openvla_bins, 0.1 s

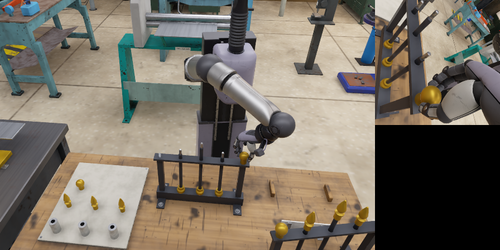R 183 99 976, 0 79 62, -66 -46 59, 25, tips 13 18 104, 20 55 105, 5 57 105, -9 36 47. Base. Camera 906, 0 -79 -61

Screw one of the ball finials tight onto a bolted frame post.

128 128 128 128 128 128 32 128 128 128 128 128 128 128 128 128 128 128 128 128 128 128
